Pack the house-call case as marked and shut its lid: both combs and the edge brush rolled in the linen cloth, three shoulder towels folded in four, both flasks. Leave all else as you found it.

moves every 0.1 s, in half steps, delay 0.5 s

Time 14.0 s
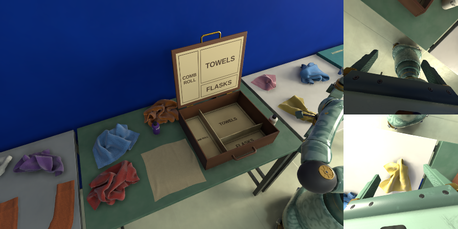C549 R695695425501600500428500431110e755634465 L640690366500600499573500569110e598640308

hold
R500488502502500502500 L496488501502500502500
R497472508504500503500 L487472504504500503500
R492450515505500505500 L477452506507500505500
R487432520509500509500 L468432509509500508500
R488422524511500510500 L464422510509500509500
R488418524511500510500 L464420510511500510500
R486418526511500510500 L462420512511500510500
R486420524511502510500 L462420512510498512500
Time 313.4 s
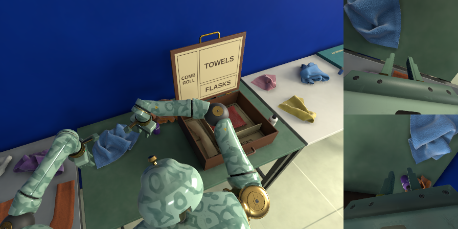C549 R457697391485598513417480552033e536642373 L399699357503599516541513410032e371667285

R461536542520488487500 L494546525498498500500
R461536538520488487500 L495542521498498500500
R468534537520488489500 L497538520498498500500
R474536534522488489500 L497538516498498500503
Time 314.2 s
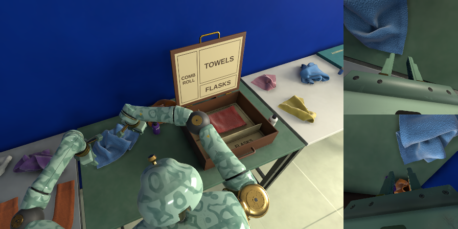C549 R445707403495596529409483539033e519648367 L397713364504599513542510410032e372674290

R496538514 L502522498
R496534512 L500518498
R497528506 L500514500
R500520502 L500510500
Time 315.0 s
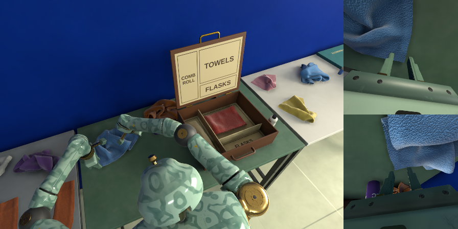C549 R440723413500591542405487527033e506661362 L397725366504599511542509410035e374680292

R502504500 L500506500
R504512503 L500512502
R504516503 L500516502
R504512503 L500514502
R504506501 L500508500
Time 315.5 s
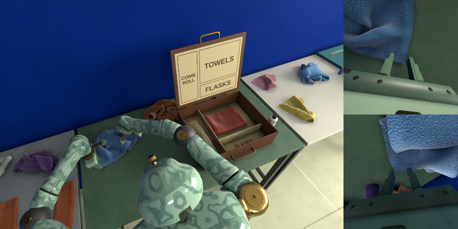C549 R439725413499590543405487527033e506663362 L397726366504599511542509410035e374681292

R502502500 L500502500500500500497
hold
hold
hold
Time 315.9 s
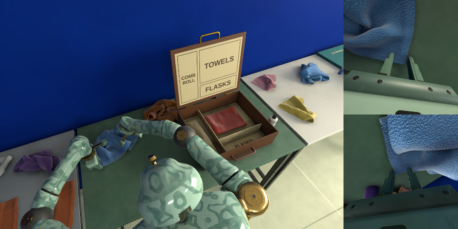C549 R440728413499591542405487527033e506664363 L397728367504599511542509410035e374682292

hold
hold
L500502500502500500503
R498500500
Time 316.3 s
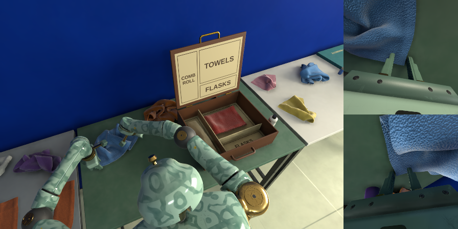C549 R440729414499590543405487527033e506665363 L396729367504599511542508410032e374683292

L500502498500500500500
L500502498500500500497
L500502498500500500490
hold
L500500500500500500510
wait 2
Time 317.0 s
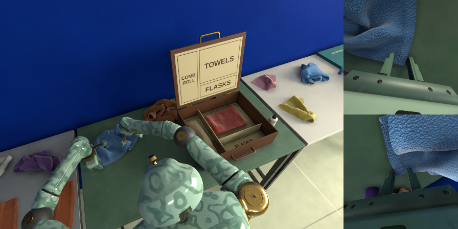C549 R440729414499590543405487527033e506665362 L396729367504599512542509410034e374683292

L500502500500500500497
hold
L500502500500500500503
hold
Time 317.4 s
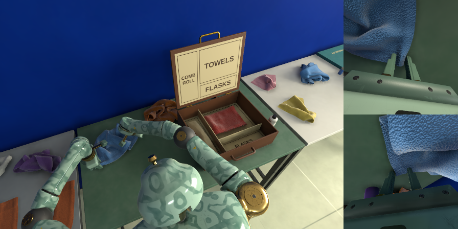C549 R440729414499590543405487527033e506665362 L396729367504599511542509410026e374683292

hold
hold
L500500500
hold
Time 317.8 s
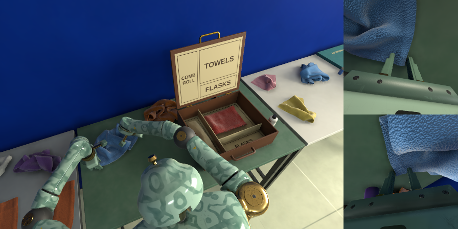C549 R440729414499590543405487527033e506665362 L396729367504599511542508410032e374683292

hold
hold
hold
hold
R500502500 L500502500
hold
L500504500
hold
hold
R500502500500500500496 L500504500500500500494
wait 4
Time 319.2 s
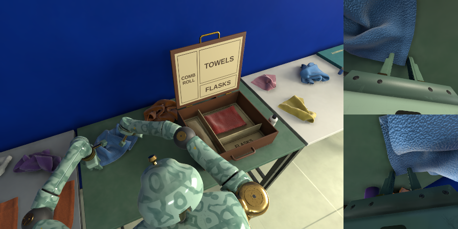C549 R440729414499590543405487527033e506665362 L396729367504599511542508410034e374683292

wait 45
R500502500500500500494 L500502500500500500494
hold
hold
hold
hold
hold
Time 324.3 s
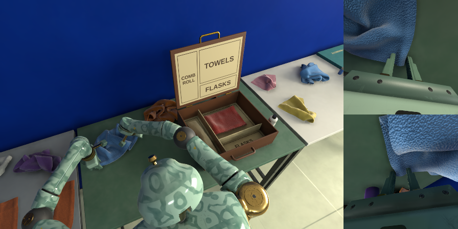C549 R440729414500590543405487527029e506665362 L396729367504599511542508410028e374683292

R500500500500500500495 L500502500500500500495
hold
R500500500500500500497
L502502498
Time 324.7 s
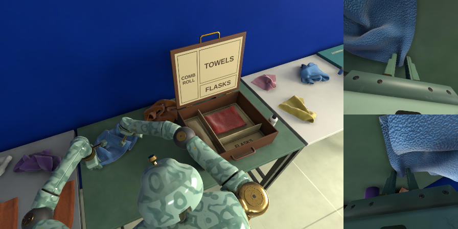C549 R440729414500590543405487527023e506665362 L396729367504599511542508410022e374683292

hold
hold
L500502498500500500497
L500502498500500500491
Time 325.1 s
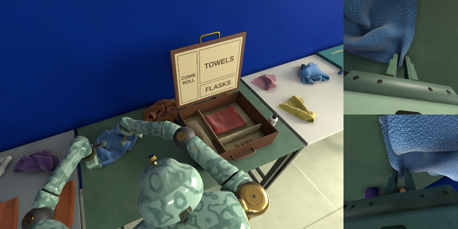C549 R440729414500590543405487527018e505665362 L396729367504599511542509410017e374683292

R500500500500500500497 L500502500500500500497
hold
hold
hold
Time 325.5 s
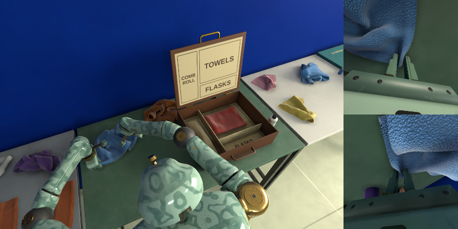C549 R440729414500590543405487527015e505665362 L396729367504599511542509410015e374683292

hold
hold
hold
hold
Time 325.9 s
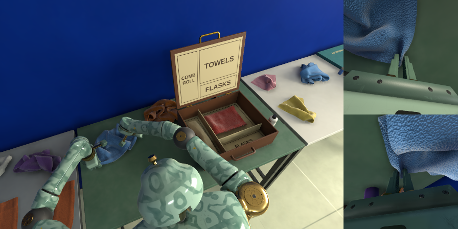C549 R440729414500590543405487527012e505665362 L396729367504599512542509410012e374683292

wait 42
R500500498500500500496 L502502498498500500496
hold
hold
hold
R502500500500500500495
hold
hold
hold
hold
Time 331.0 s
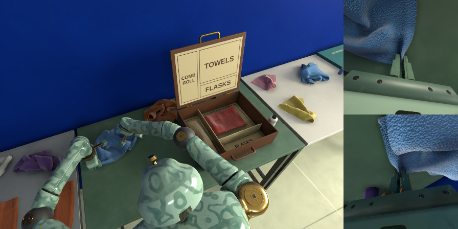C549 R440729414500590543405487527006e505665362 L396729367504599511542508410007e374683292

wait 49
R500492500500502500500 L500494500502500498500
R500482498500506500500 L500484500
R503470496500508500500 L500470500502502500500
R505460495500510500500 L500458500504502501495
R506454491500512502500 L498454500
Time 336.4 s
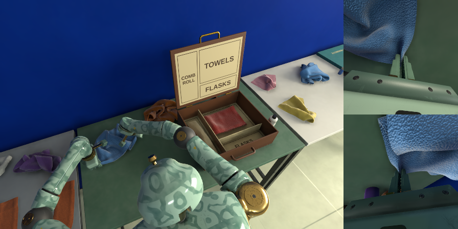C549 R440729414499590543405487527004e506665362 L396729367504599511542508410007e374683292

R504454488500512502500 L496452497504502501500
R506454489500512500500 L494452497504502501500
R506452487500512500500 L494452497
R506450487500514502500 L494450499504502499500
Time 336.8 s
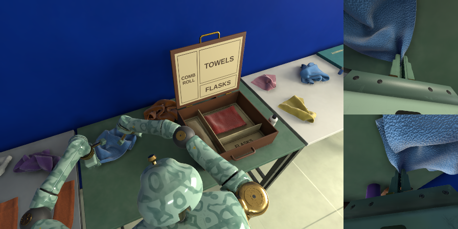C549 R440724414501590543406487531004e505663362 L396725367504599513542510410006e374681292

R508452485499518506500 L494450497506502501500
R511450483496520510500 L491448494508502501500
R515446482496522514500 L489446494508502501500
R521444481496524515500 L487444492508502503500
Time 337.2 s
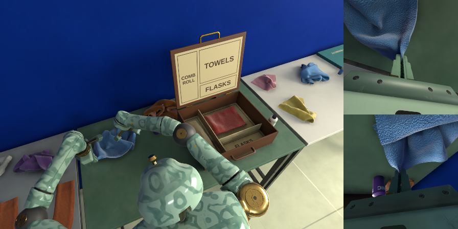C549 R441715412504590542409486539004e505657361 L395715367504599515541512409004e373677291

R526444478496524515500 L485444490510502504500
R528444476496524515500 L484444487510502502500
R528444474496524515500 L484444485508502501500
R530444474496522515500 L486442488508502503500
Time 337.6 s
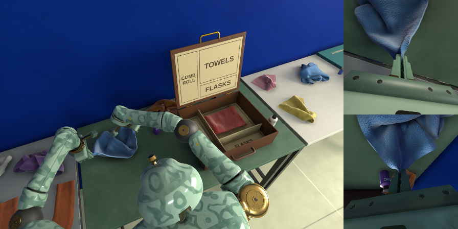C549 R443704409505591541416482551004e507650360 L393704367504598520539516410004e372672290

R532444475496522515500 L490444488510502504500
R532444475496524515500 L492444489510502502500
R532444475496524515500 L496444487510502502500
R530444474497516516500 L500444488510502504500
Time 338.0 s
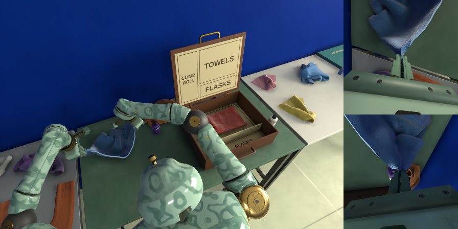C549 R448692404501593538429474565004e516640362 L390692364503597526538523410004e371667286

R528444476499508516500 L506442489510500504500
R528440476499502516500 L508440487510500504500
R530438476501502518500 L506438485509500506500
R530438474501502518500 L509438483510500504500
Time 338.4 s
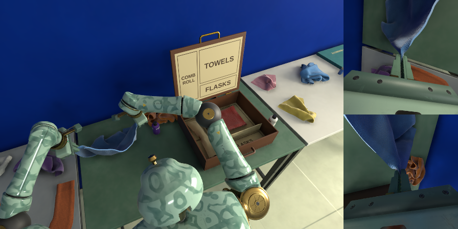C549 R455680399496593535445468577004e526632364 L387680362502595532536529411004e370663283

R530438474501502518500 L511436482510500504500
R530440474501502518500 L512440478510500504500
R532446475499502516500 L512446478510500504500
R532454475499502516500 L512452478510500504500
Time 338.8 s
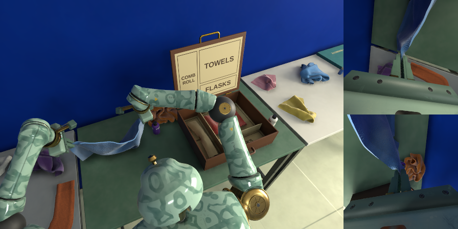C549 R461668394486593535453462580004e538626364 L388668359500592539535536414004e370658281

R532460475501502518500 L514460476509500506500
R532472475501500516500 L514472474508500503500
R535480473500500512500 L516480474506500503500
R535488473 L516486474
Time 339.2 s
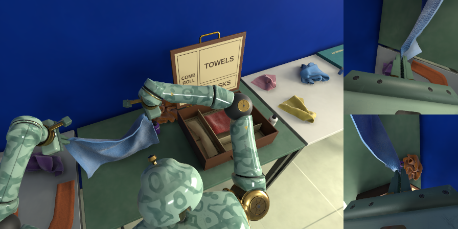C549 R467655389474589537460455580004e550621363 L390655355497589545534543416004e371651279

R537490473 L519490473502500500500
R537492473 L523492469
R537494473 L525492470
R539494474 L527494468
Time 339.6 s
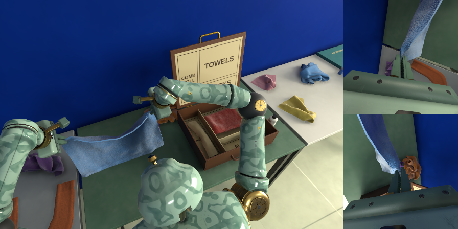C549 R474647383464585537466450580004e562621362 L393648350495586550533549419004e371648275

R539494474 L529494468
R539496472e530512501 L530496466
R539496472e525518506 L532496467
R530498478 L526496474
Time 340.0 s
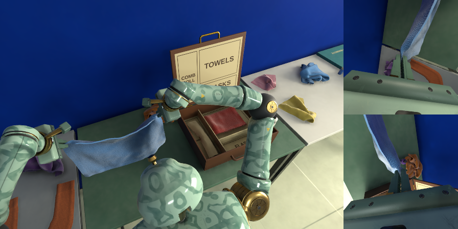C549 R482646378463585537467450580004e570621361 L397646344494586551532550420004e371646271

R521500485 L519498481
R511498492 L510500487
L503500494
hold
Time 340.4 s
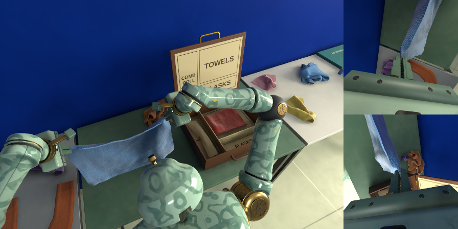C549 R490645372462585537467450580004e577622360 L404645338494586551533550420004e371644268

hold
hold
R500500498502502502500
hold
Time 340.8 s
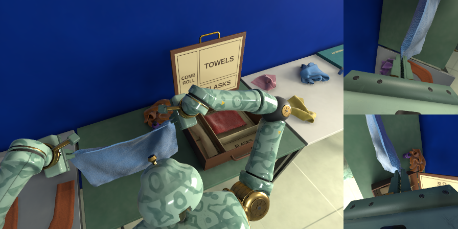C549 R494644369463585537467450580004e581624360 L407645334494586551532550420004e371643266

hold
R502498500500500500500
hold
hold
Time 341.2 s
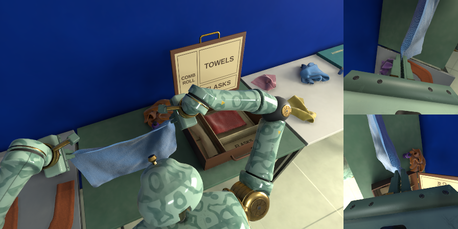C549 R494645369463585537467450580004e581623359 L407645334494586551532550420004e371643266

hold
hold
hold
hold
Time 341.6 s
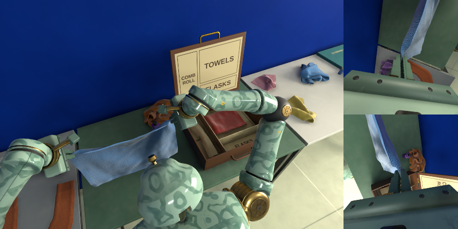C549 R494645369463585538468450580004e581624360 L407645334494586551532550420004e371643266

hold
hold
hold
hold
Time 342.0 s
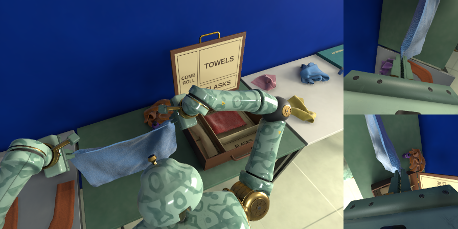C549 R494645369463585538468450580004e581624359 L407645334494586551532550420004e371643266

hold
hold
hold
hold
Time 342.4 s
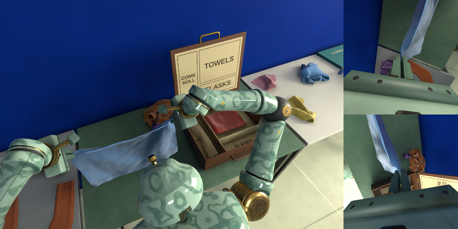C549 R494645369463585538468450580004e581624359 L407645334494586551532550420004e371643266

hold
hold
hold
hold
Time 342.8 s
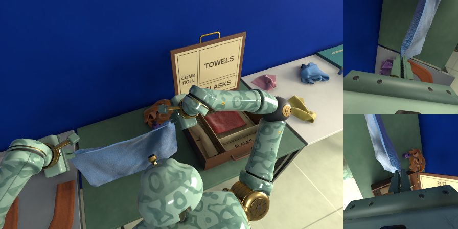C549 R494645369463585538468450580004e581624359 L407645334494586551532550420004e371643266

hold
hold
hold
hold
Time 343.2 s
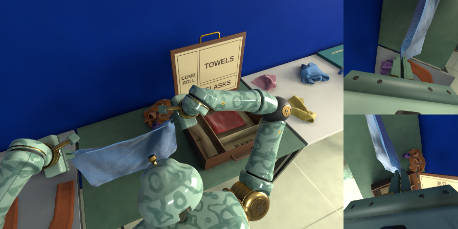C549 R494645369463585538468450580004e581624359 L407645334494586551532550420004e371643266

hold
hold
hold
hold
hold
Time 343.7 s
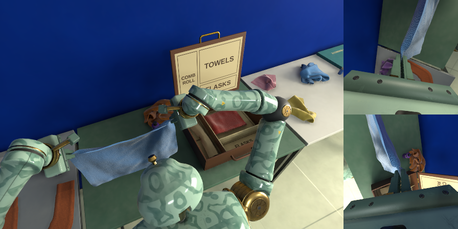C549 R494645369463585538468450580004e581624359 L407645334494586551532550420004e371643266

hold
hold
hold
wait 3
R503502492498500500500 L503500494500500500500
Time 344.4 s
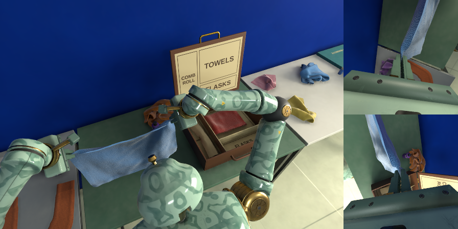C549 R494645369463585538468450580004e581624359 L407645334494586551532550420004e371643266

R506504487 L504502486498500500500
R509506481496500499500 L505506481496500497500
R511508480494500497500 L506508477494500497500
R513510480492500497500 L506510475492500497500
R513512480492500497500 L506512477492500499500
R511512482492500497500 L507512481492500499500e501494482
R509512483492500497500 L507512483494500497500e504488474
R508512485494500499500 L504512485494500497500e504490474
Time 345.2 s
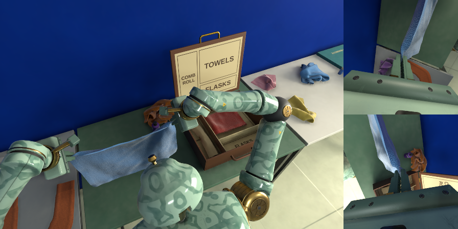C549 R495646367463586536467452581004e582624359 L408646332495587550533548419004e371643264

R506512487494502499500 L502512486494500497500e503494480
R506512491 L502512488e503496482
R506514491496500497500 L502512488496500499500e501496480
R506514491496500497500 L504514488496500499500e501498484
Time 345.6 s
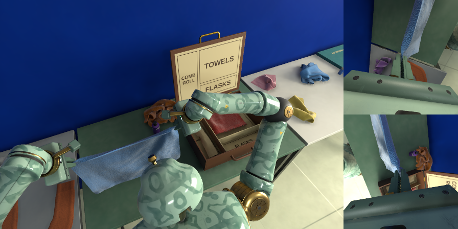C549 R498648363465588532466457583004e583625360 L409648327497589545534543416004e371643261

R505514493496500499500 L504514490496500497500e500502490
R505516493496500499500 L501516492496500497500e499504492
R505514493494500499500 L501514494496500499500e499502492
R503512494 L501512494496500499500
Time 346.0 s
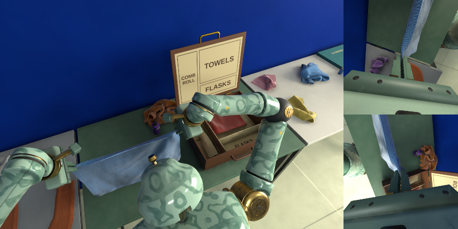C549 R499651361466590528466460585004e584626360 L410651325498591542534540415004e372641256

R503512496496500497500 L501512496496500499500
R500514500 L500514500496500499500
R497514506 L497514504496500499500
R496512512498500500500 L494512509e496510514
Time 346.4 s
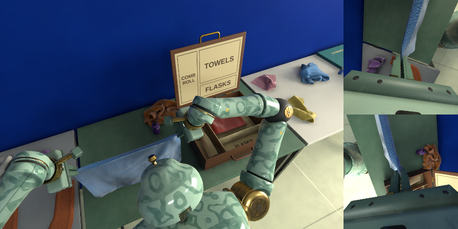C549 R500655359467591526465463586004e584627361 L410655323500592539535537414004e372641253

R496510515496500499500 L494510515498500498500e495512519
R493510517 L493512519
R493512519498500500500 L493512519498500500500
R493512521 L491512519
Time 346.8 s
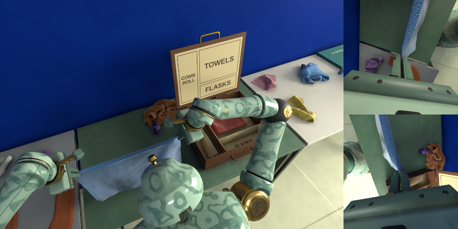C549 R500658358468592523465466587004e584629362 L410658322500593537535534413004e371642253

R492512523498500500500 L490512523498500500500
R492512523 L490512523
R493510521498500498500 L491512521498500500500
R490512523496502497500 L491510521496500499500
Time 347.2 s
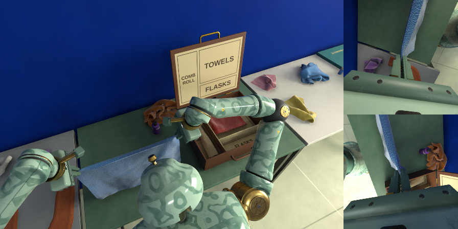C549 R499660362469592522465467588004e584630364 L409660326501594535535533412004e370644256

R490512525 L490512525
R490512527498500500500 L490514527498500500500
R490512527498500500500 L490514527498500498500
R489514529496500499500 L490512527498500498500
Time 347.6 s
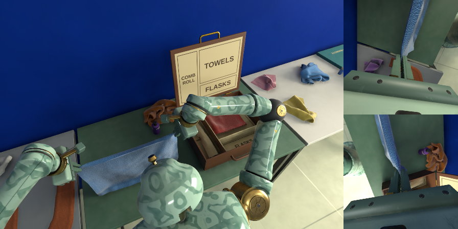C549 R497663367469593520464469588004e583632365 L407663330501594534535531412004e370645259

R489514529 L487514528498498500500
R489514529498500500500 L489516531498500500500
R489516529498500500500 L489516529498500500500
R489518529498500500500 L488516526496500499500
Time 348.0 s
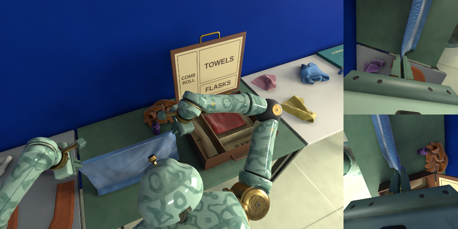C549 R495666372470594519464471589004e580634367 L405666336502595532535529411004e370646263

R489518529496500499500 L487518528
R489518529496500497500 L489520529496500499500
R489520529496500497500 L489520529496500497500
R489522529496502499500 L487522528496500497500
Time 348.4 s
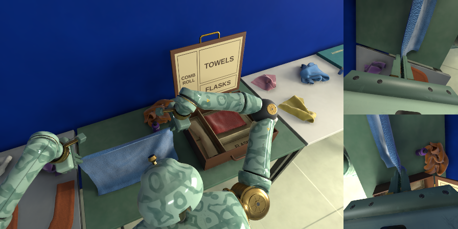C549 R492670378471594517464473589004e578636369 L402670342503595530536527411004e370647267

R487522528496500499500 L487524528496500499500
R487524528496500499500 L487524528496500499500
R489524529496500497500 L489524529496500499500
R489524529496500497500 L489524529496498497500
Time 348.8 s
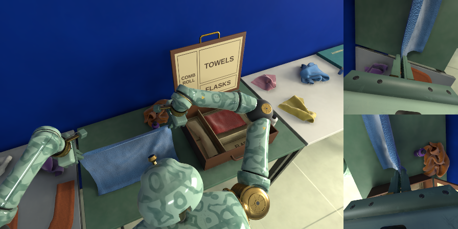C549 R489674385472595514463476590004e575638371 L400674349504596527536524410004e371648272

R489524529496500499500 L487524528496498497500
R489526529496500499500 L487524528496500499500
R489526529 L490524527
R490524527498500500500 L490524527498500500500
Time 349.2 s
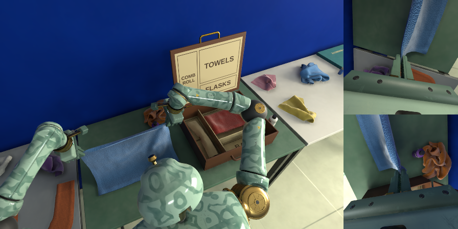C549 R487679391473596511463479591004e571641373 L397679355505597524536521409004e371650278

R490524527498502500500 L488526526
R490524527498502500500 L490526527498500500500
R490526527498500500500 L490526527
R490526527 L490526527498500500500
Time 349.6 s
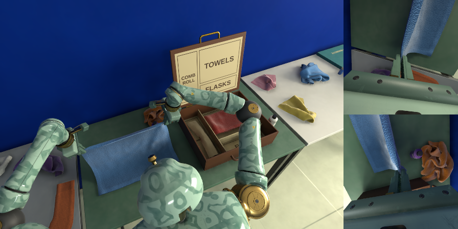C549 R484685398474596508463483591004e567644375 L394685362507598521537517409004e373652284

R490526525498500498500 L490524525
R493520521 L493520519
R496514514 L494514513500500500500
R499506506 L497508506
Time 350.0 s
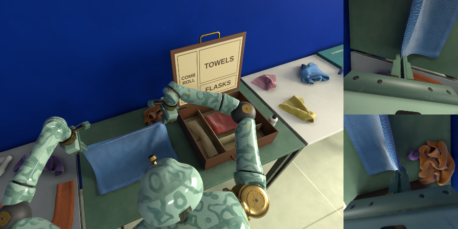C549 R482691404475597506463484592004e563647377 L392691368507598519537516408004e374655289

hold
hold
hold
hold
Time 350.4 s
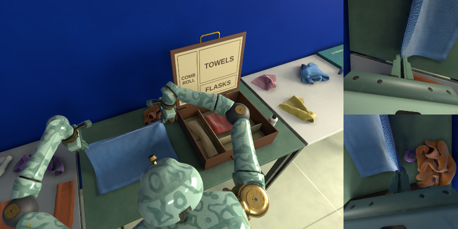C549 R479696410476597505463486592004e559650378 L390696373507598518537514408004e376658293

hold
hold
R502496498
hold
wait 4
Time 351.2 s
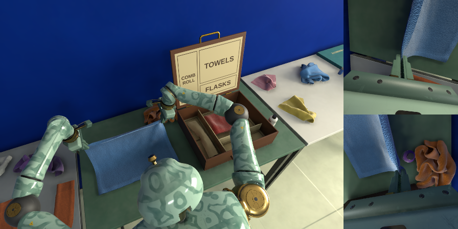C549 R479697411476597505463486592004e558650378 L389697374507598518537515408004e376658294

R503506496 L503506494
R505516493 L506514489
R508524487 L509522481
R509524481 L510526477
R512520478 L510520473
R512512474 L513510470e489500478
R513504470500500500500 L513504468500500500500e489492470
